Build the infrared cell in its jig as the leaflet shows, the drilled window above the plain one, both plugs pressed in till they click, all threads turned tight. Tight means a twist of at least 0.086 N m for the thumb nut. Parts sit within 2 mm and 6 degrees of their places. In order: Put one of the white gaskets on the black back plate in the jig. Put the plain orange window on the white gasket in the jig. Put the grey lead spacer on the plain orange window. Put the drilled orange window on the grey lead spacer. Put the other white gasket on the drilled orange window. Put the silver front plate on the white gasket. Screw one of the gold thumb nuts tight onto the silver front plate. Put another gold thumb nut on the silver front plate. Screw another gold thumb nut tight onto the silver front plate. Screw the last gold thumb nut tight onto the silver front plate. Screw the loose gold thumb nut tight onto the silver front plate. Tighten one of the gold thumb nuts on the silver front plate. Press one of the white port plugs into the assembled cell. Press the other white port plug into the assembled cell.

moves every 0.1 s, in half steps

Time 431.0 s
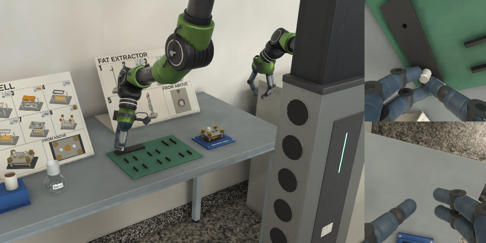C524 R581637631500600500581500441020t500481646i512518647m488518647e617567538 L450663562478597509511511401000t500508645i512488647m488498644e506566514

L501490498
L501482498
L501474498
L503470499
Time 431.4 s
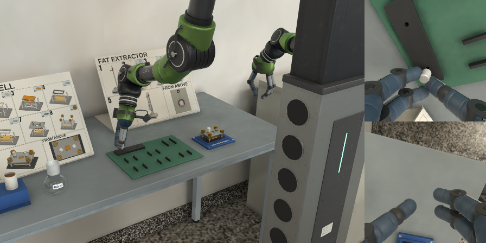C524 R581637631500600500581500441020t500481646i512518647m488518647e617567538 L450661562478597509511511401000t500508645i512488647m488498644e507566513

L509462501500504500500
L519454507500508500500
L546446516503512499500
L571444529503514499500
